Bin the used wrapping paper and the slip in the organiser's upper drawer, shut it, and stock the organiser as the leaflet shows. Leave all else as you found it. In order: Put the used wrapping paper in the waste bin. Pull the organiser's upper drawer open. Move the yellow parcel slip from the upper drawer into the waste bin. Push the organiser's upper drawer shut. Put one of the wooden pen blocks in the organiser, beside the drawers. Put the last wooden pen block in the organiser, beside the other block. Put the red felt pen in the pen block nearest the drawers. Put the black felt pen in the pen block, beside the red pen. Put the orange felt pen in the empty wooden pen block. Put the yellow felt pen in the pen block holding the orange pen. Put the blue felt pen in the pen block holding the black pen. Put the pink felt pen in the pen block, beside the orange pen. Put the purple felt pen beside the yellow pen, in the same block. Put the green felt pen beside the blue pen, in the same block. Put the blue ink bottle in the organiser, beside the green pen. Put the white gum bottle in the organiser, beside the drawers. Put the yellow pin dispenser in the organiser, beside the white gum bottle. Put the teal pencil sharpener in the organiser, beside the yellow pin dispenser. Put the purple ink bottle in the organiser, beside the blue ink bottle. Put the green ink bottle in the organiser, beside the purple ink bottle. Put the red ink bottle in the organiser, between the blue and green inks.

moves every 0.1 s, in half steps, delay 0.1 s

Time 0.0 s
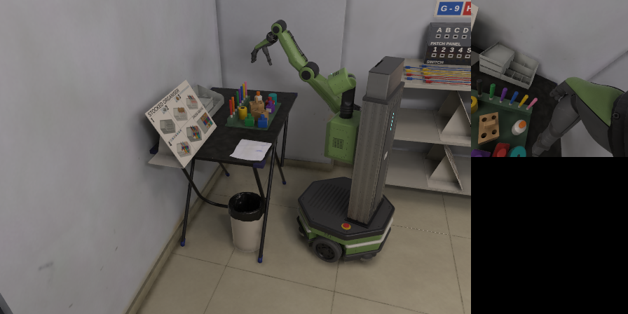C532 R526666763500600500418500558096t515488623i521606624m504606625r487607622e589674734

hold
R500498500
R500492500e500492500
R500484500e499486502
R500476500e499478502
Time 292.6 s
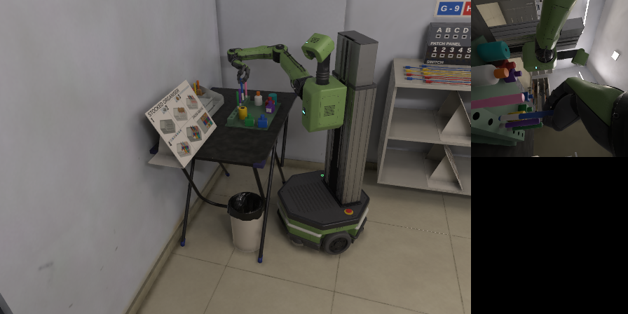C532 R495689756475561425578466447009t515535624i524558625m506560624r490543556e556666799

R467458501513530495500t501514495
R462462502513534492500
R456466503513536492500
R454470506511536491500
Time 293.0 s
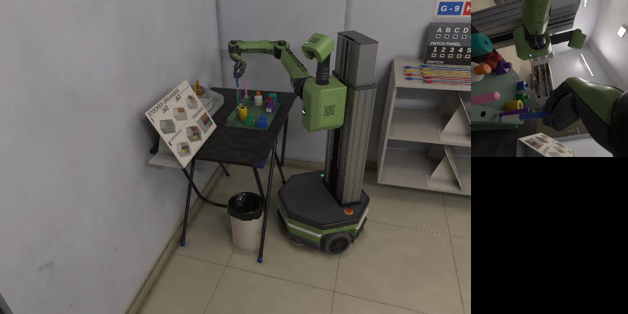C532 R489681757464569437564468430008t514536624i523558625m506560624r490543556e558659797

R451474507511538491500
R449476506509538491500
R448476507509538491500
R447478509509538494500
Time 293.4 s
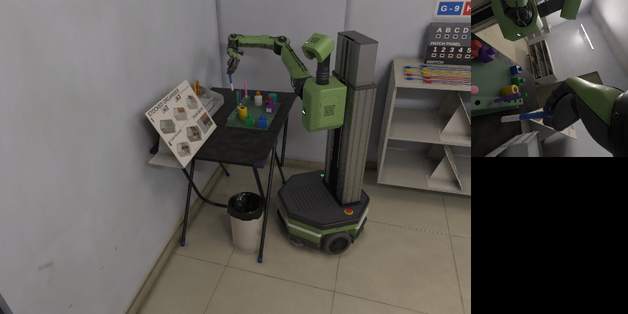C532 R478676759454576454540471413008t514536624i523558625m506560624r490543556e557652794

R443478511508538496500
R443478511508540496500
R442478513505540496500
R440478512506540499500
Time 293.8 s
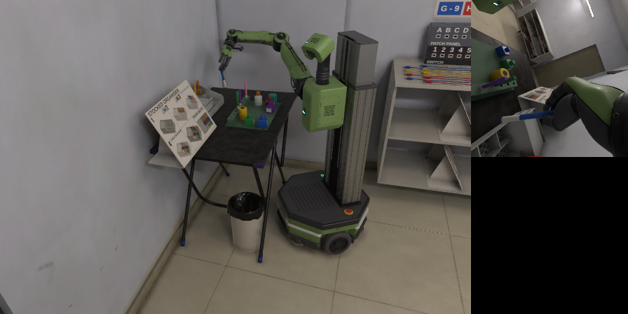C532 R467671762448581472513475404008t514536624i523558625m506560624r490543556e556646790

R440480512506538499500
R438478512504540501500
R436478511503540502500
R434476510504540505500
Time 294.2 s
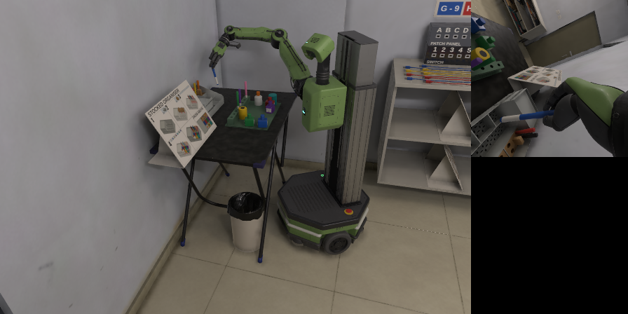C532 R454667766444582491485479404008t514536624i523558625m506560624r490543556e552640784

R433478509505538506500
R431478507503538510500
R429478506502538511500
R432480503501536513500
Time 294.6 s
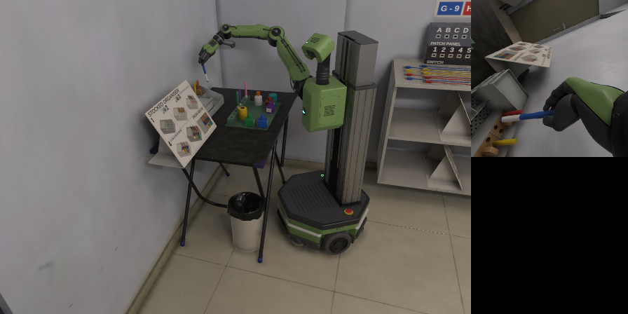C532 R440662769441580510459480411008t514536624i523558625m506560624r490543556e547635777

R437484499502532514500
R450494499501524513500
R464500499500518510500r500500499
R481502499500510507500
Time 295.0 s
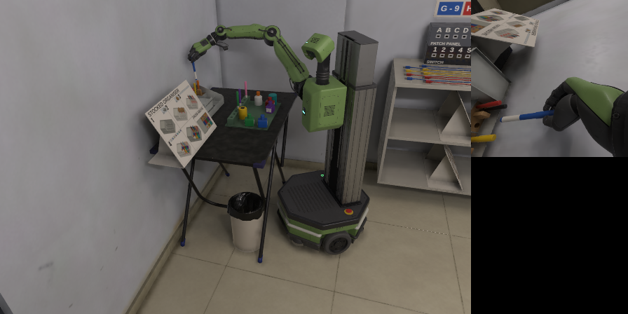C532 R427659770438575524441477422008t514536624i523558625m506560624r490543556e541632770

hold
hold
hold
R500500500
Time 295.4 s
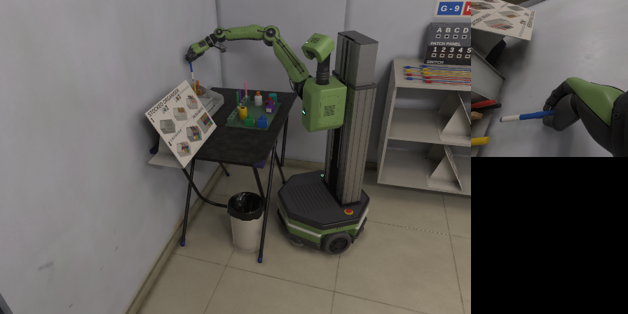C532 R425659770437573527439475425008t514536624i523558625m506560624r490543555e540632769

hold
hold
R500504500
R500518500e500518500
R500536500e500536500
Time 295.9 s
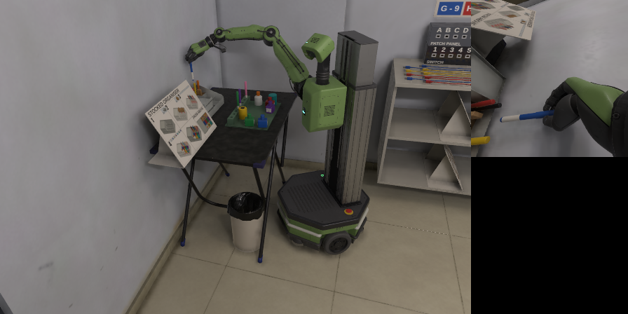C532 R425660770437573527439475425008t514536624i523558625m506560624r490543555e540632769

R500548500e500546500
R500550500e500546503
R501546498e502544501
R501534498e500540497
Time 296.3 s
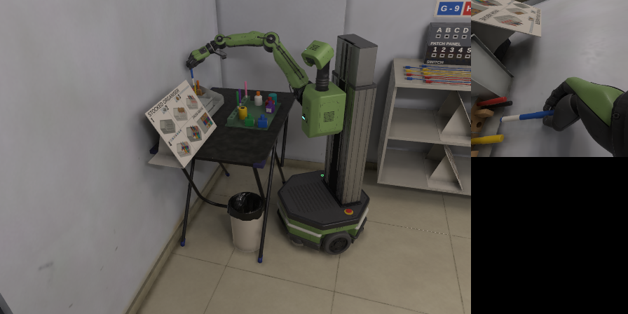C532 R425670770437573527439475425008t514536624i523558625m506560624r490543555e540641769

R501516498e501524496
hold
hold
hold
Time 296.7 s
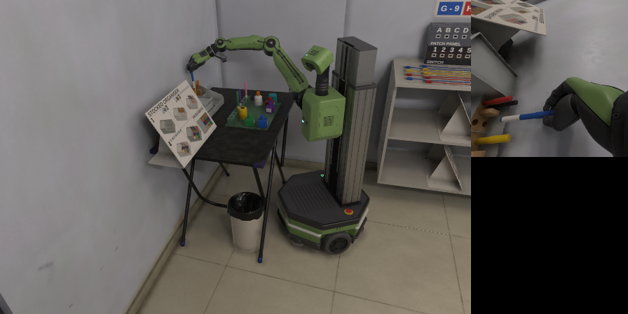C532 R425673770437573527439475425008t514536624i523558625m506560624r490543555e540646769

hold
R494508501502502501500
R490518500504504505500
R490536500t502513496m500494497
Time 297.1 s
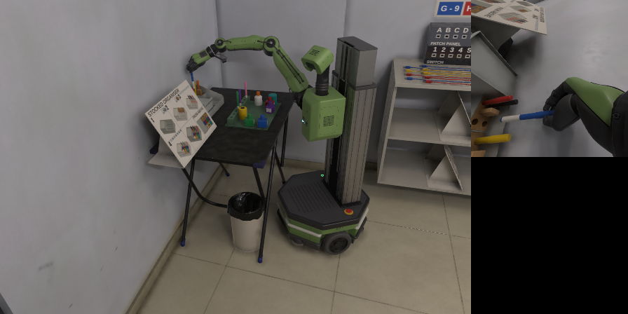C532 R424674770436572528438475425008t514536624i523558625m506560624r490543555e540646769

R494548501
R497550500
R497546500500502500500
R500528500
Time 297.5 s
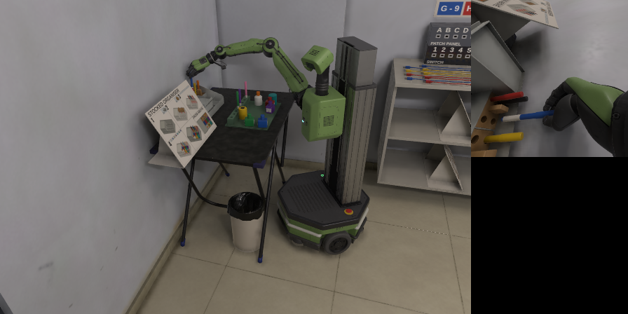C532 R423684770436571530438474426008t514535624i523557625m506559624r490543555e540648771

R500510500
hold
hold
hold
hold
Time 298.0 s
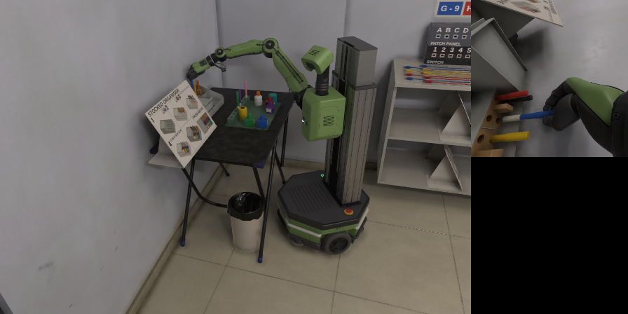C532 R423686770436571530437474426008t514535624i523557625m506559624r490543555e540649772

R498500499501500498500
R498502499
R498502499501500496500
hold
R500500500500500497500
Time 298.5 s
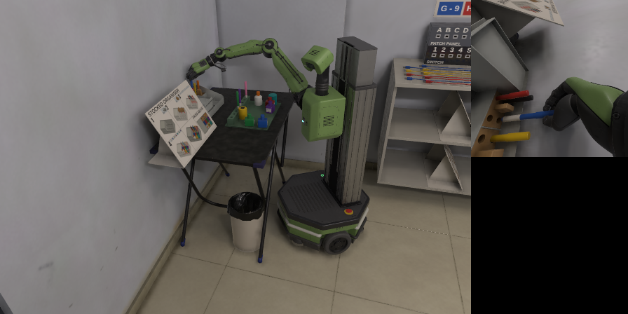C532 R423687770437572530437476426008t514535624i523557625m506559624r490543555e539649771

R500502500501498498500
R500504500501498498500
R500506500501500498500
R500510500
